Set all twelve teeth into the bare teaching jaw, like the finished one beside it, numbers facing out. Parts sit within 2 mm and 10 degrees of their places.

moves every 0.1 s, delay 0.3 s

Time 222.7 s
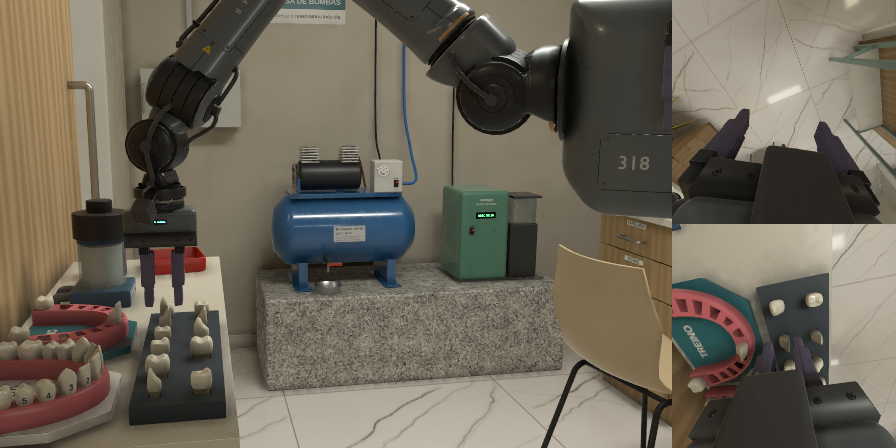C510 R439567483500600500598500518028e490440500 L584504398500600500409500541094e663417401

R500508500
R500505500
hold
R500501500
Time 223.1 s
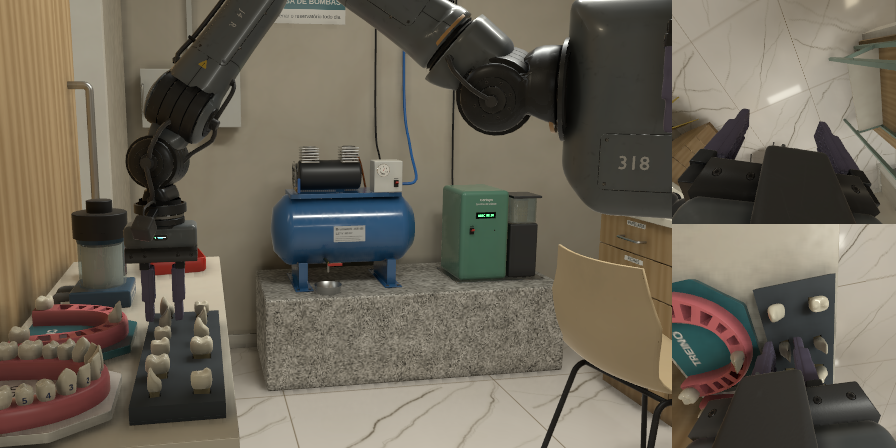C510 R439572483500600500598500518028e487443500 L584504398500600500409500541094e663417401

R500501500501500500480
hold
R499499500500500500500
R499499500
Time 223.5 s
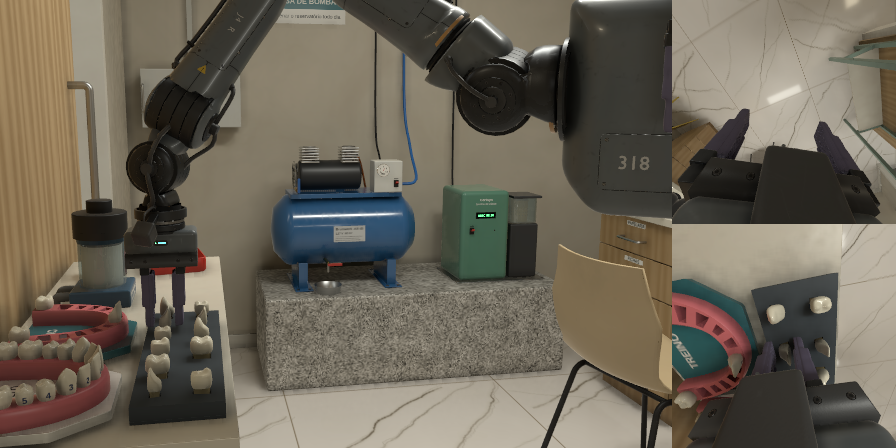C510 R439574483500600500598500518028e486444500 L584504398500600500409500541094e663417401

R500500500
hold
hold
hold
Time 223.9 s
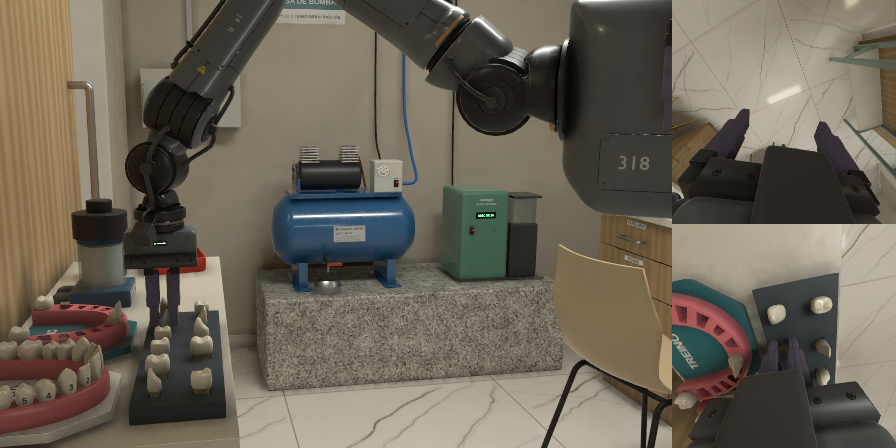C510 R439574483500600500598500518015e486444500 L584504398500600500409500541094e663417401

R500493500
R500485500
R500477500
R499473500
R492472502500498500500e511489506
R483474504500495500500e506495506
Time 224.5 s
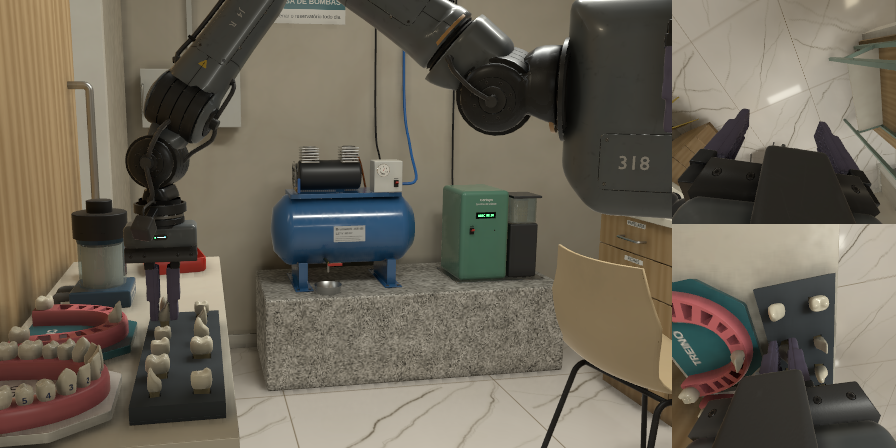C510 R439571483500600500598500518015e488442500 L584504398500600500409500541094e663417401

R471481506500491499500
R462488508500489500500
R467496507500490500500
R479501505500493500500
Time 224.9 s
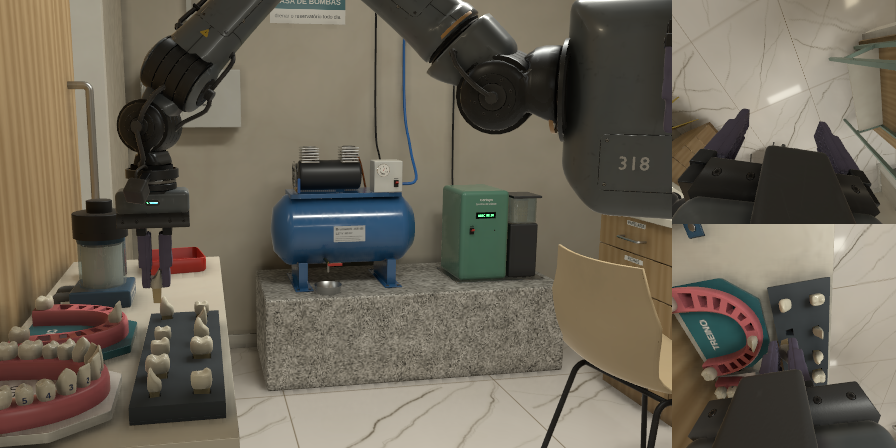C510 R435559484500600500598500522015e492437502 L584504398500600500409500541094e663417401

R490502502
hold
hold
R500500500
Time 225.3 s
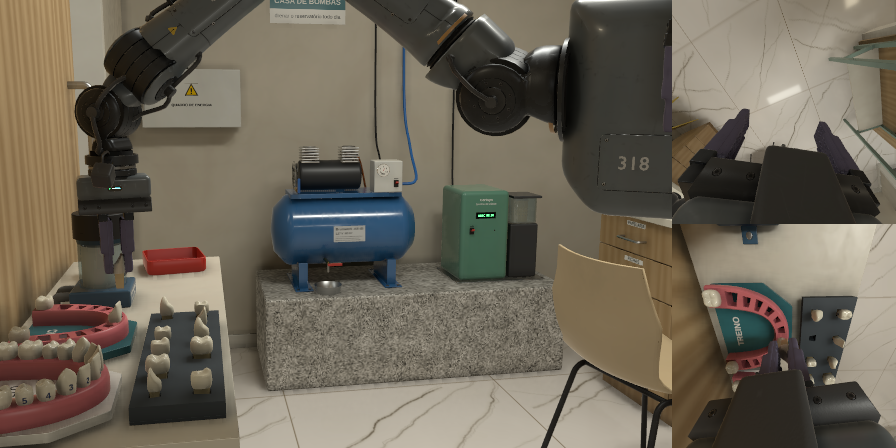C510 R423556486501600500594499534015e488442498 L584504398500600500409500541094e663417401

hold
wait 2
R500506500
R500512499
R500518499
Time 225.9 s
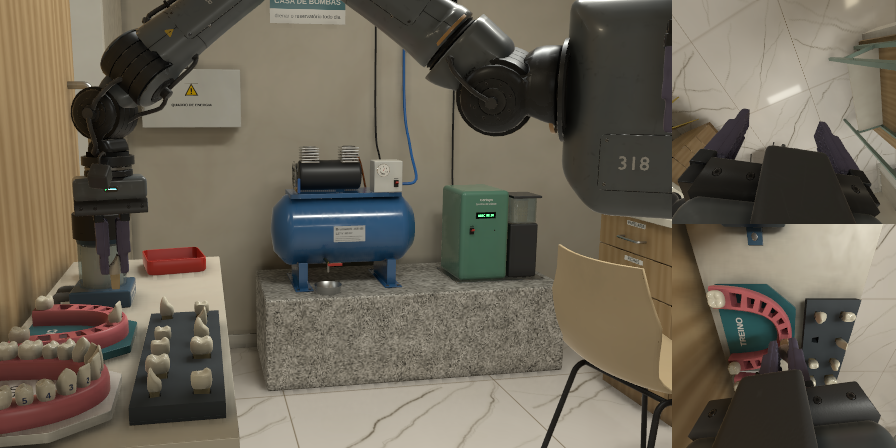C510 R421556487500600500593500536015e488442498 L584504398500600500409500541094e663417401

R500520500
R500519500500500501500
R500517500
R500515500
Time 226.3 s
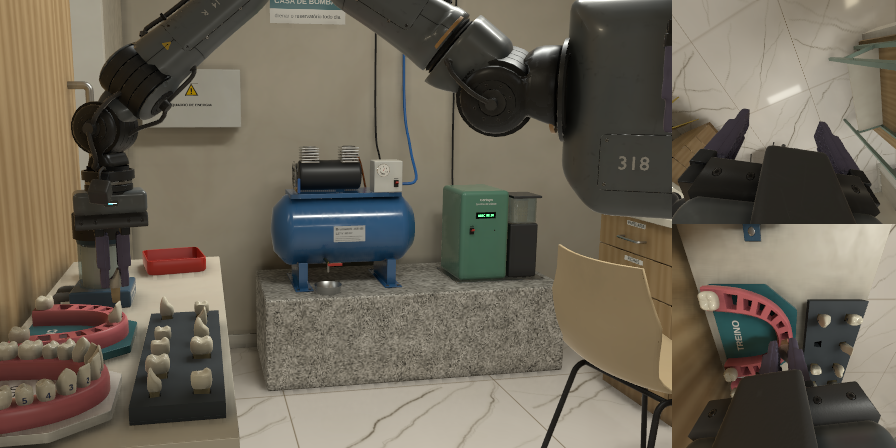C510 R421561486501600500593500536015e486445498 L584504398500600500409500541094e663417401

R500512500
R500509500
R500506500
hold
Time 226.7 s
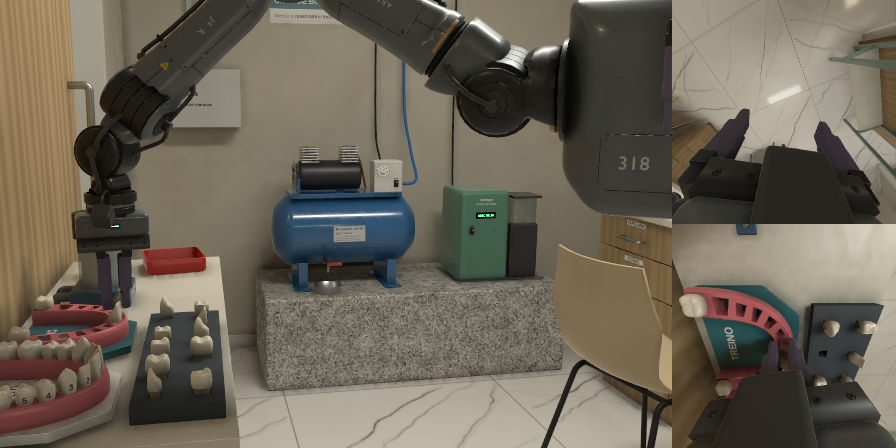C510 R421569487500600500593500536015e483449498 L584504398500600500409500541094e663417401

hold
R500500500500500500510
hold
hold
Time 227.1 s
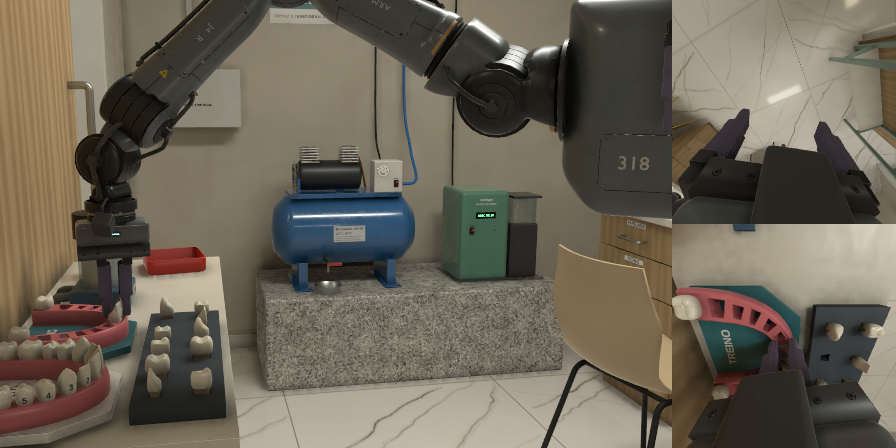C510 R421571487500600500593500536015e482451498 L584504398500600500409500541094e663417401

hold
hold
hold
hold
hold
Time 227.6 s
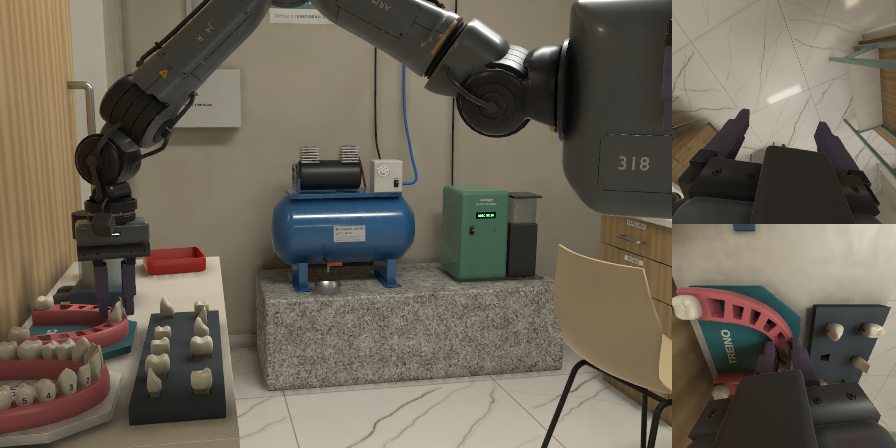C510 R421571487500600500593500536025e482451498 L584504398500600500409500541094e663417401

R500493500
R500486500
R499481500
R500482499
R503488493
R507496486500501499500
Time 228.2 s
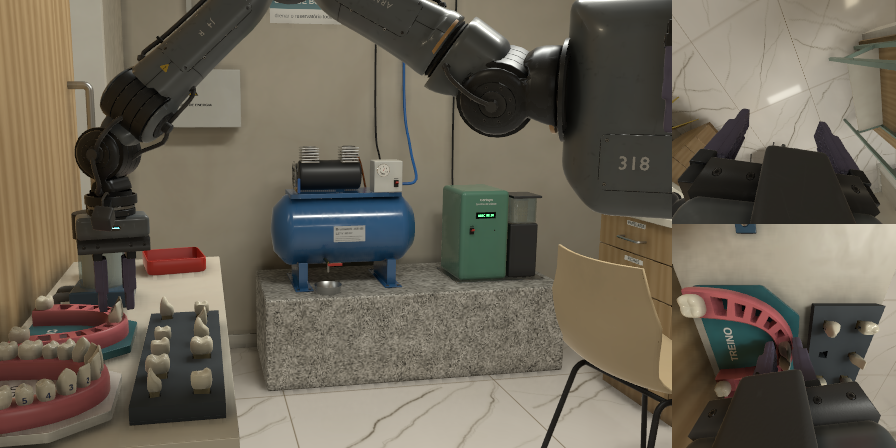C510 R421568487500600500593500536025e483449498 L584504398500600500409500541094e663417401

R513500473500503499500
R518500462500504500500
R523500453500504500500
R525500450500504500500
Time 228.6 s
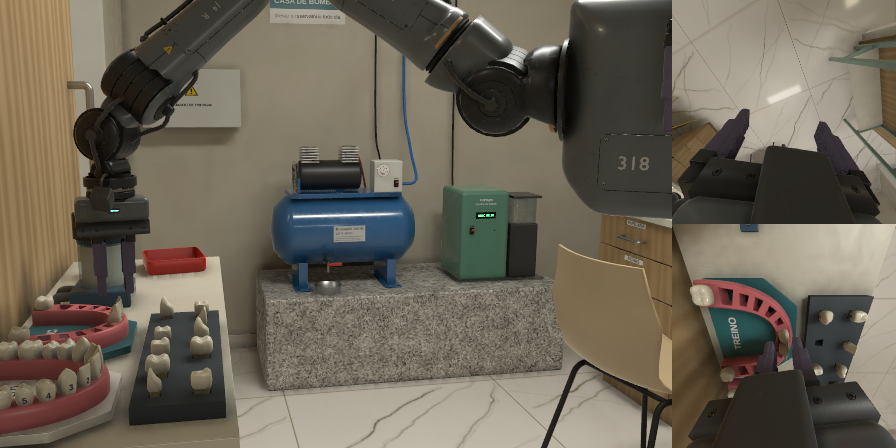C510 R422563483500600500594500535025e485445497 L584504398500600500409500541094e663417401

R525500448500504500500e500499486
R525501447500505500500e496505489
R525502448500505500500e496507485
R525504449500504500500e495509482
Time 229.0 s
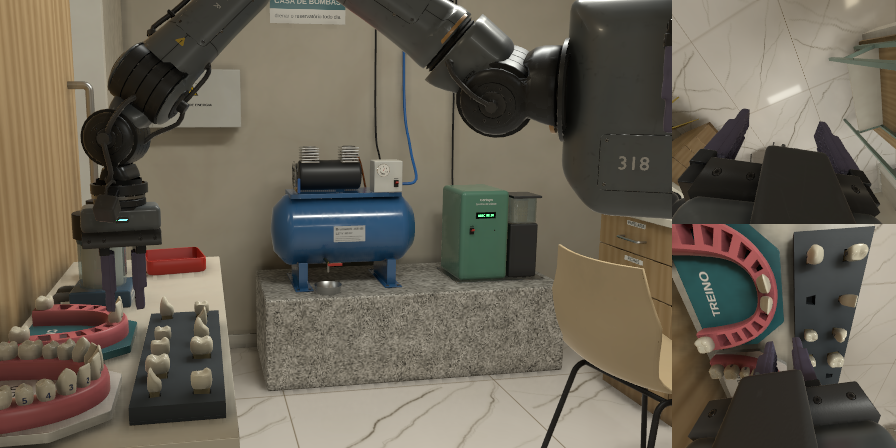C510 R430563467500600500595500530025e486443491 L584504398500600500409500541094e663417401

R523505452500504500500e493511482
R520506457500504500500
R514505469500503500500
R509503482e497507492
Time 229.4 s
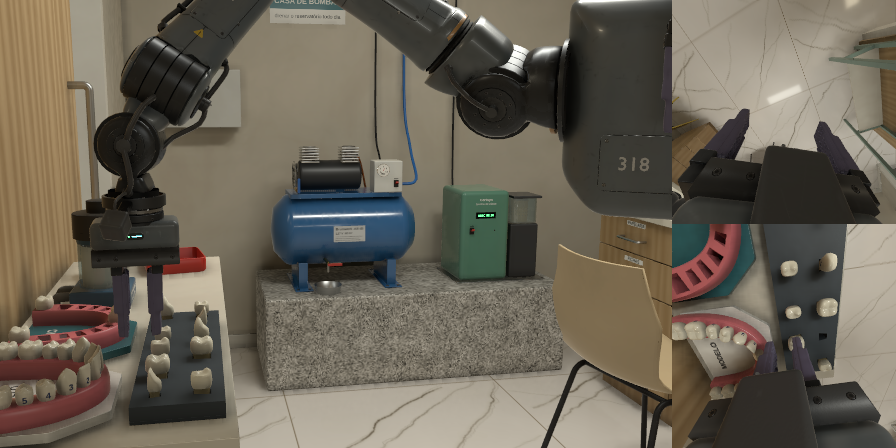C510 R443564441500600500597500523025e485446485 L584504398500600500409500541094e663417401

R504501492
hold
R500500499499500500500
R500500500
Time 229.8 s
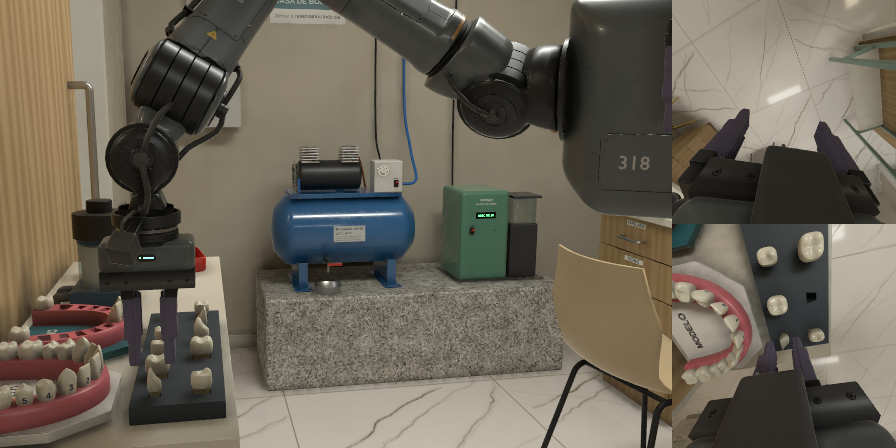C510 R449566426500600501598500518025e483449477 L584504398500600500409500541094e663417401

hold
hold
hold
R499504500
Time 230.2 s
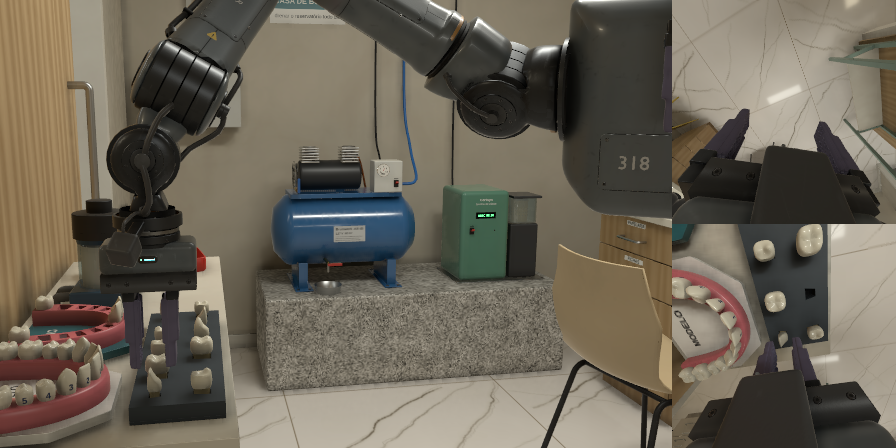C510 R450566426500600500598500518025e483450478 L584504398500600500409500541094e663417401

R499509500
R499512500
R499513500
R500511500
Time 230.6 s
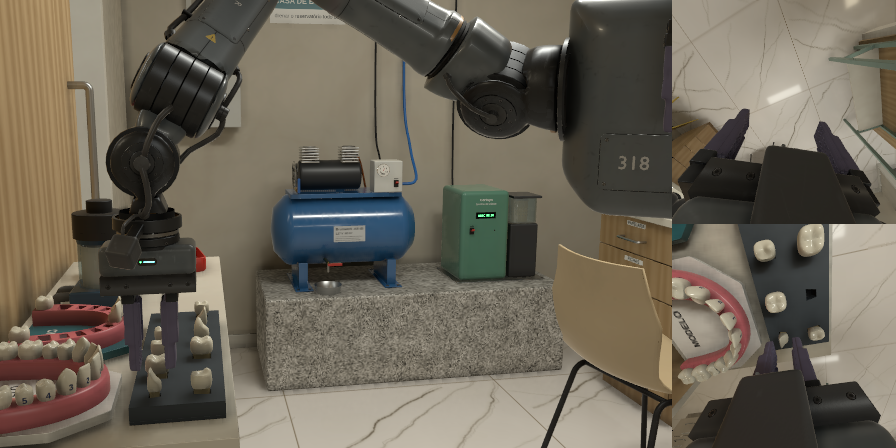C510 R449568426500600500598500518025e482450478 L584504398500600500409500541094e663417401

R501508500
R500505500
R500503500
hold
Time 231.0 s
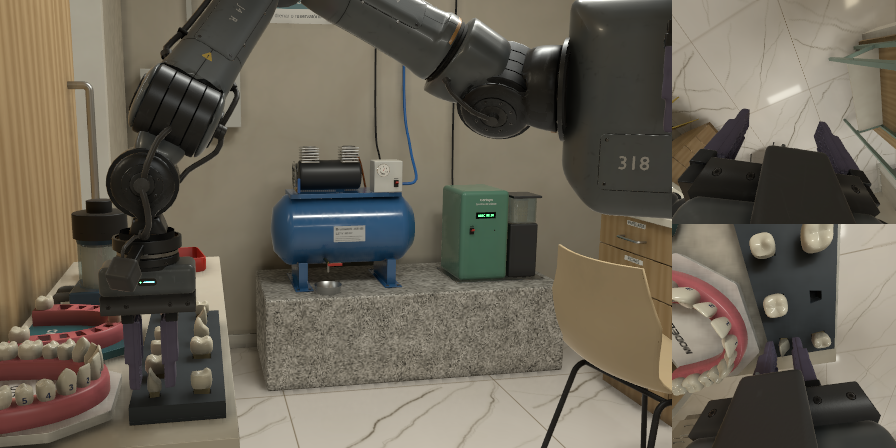C510 R449573426500600500598500518025e481453476 L584504398500600500409500541094e663417401

R500501501
R500500501500500500482
hold
R500500500
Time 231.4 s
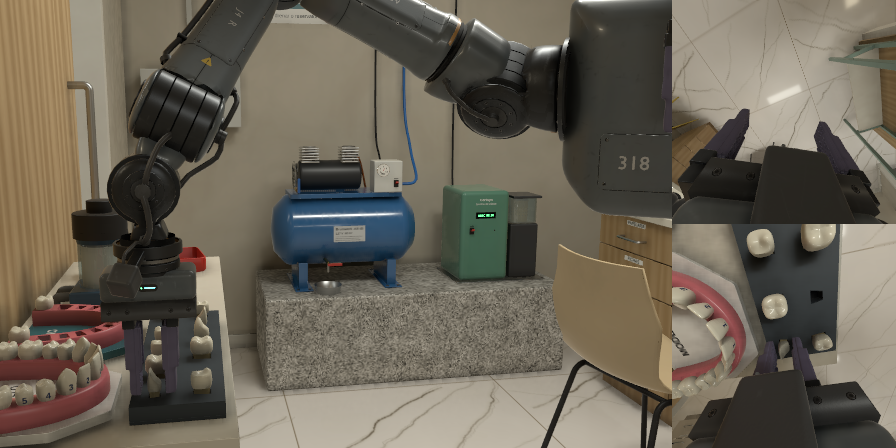C510 R449574426500600500598500518025e481454476 L584504398500600500409500541094e663417401

hold
hold
hold
hold
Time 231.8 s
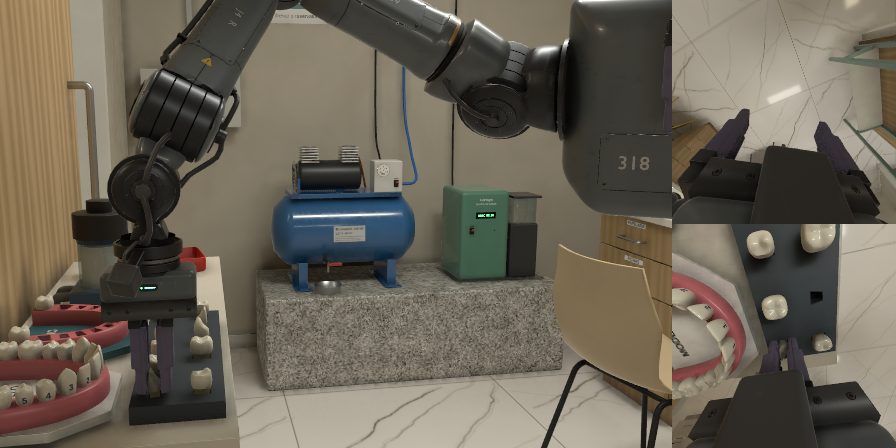C510 R449574426500600500598500518013e481454476 L584504398500600500409500541094e663417401

hold
R499493500
R499486500
R500478500
R500472500500501499500
R497471505500507500500
R494473513501514500500
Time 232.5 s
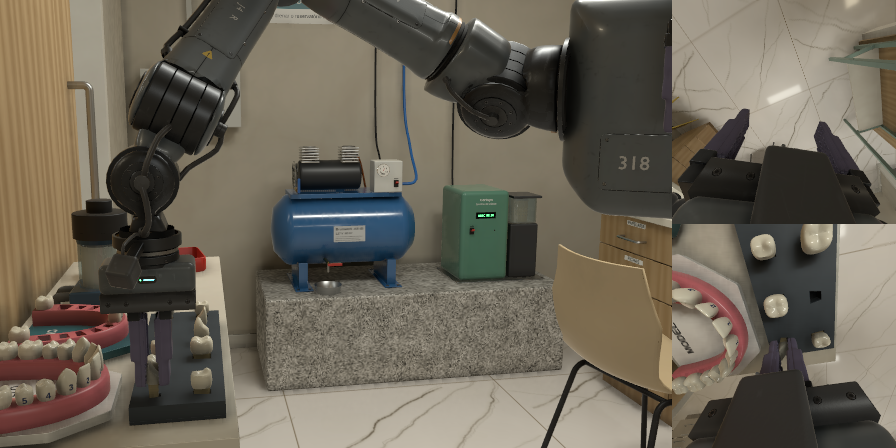C510 R449571426500600500598500518013e481452477 L584504398500600500409500541094e663417401

R489480524501527500500
R483487534500540500500
R479494542500548500500
R477498546500553500500
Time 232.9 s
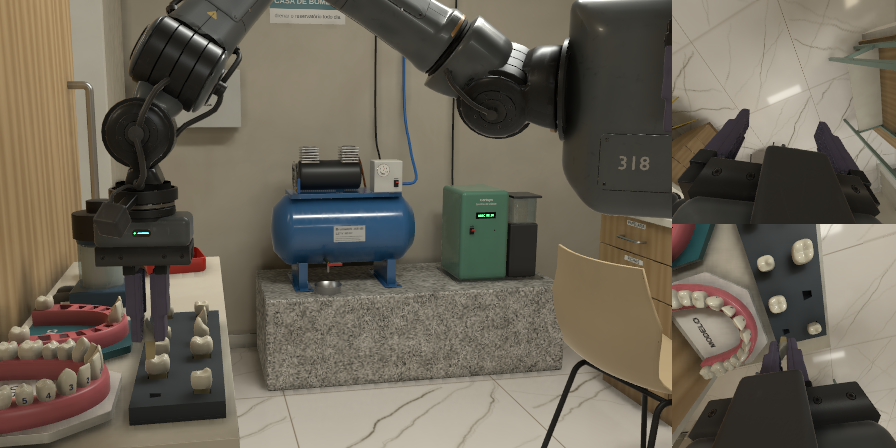C510 R448559429500600500600500507013e484446482 L584504398500600500409500541094e663417401

R477500547500554500500
R477501547501554500500
R477501547501554500500
R477500547500554500500
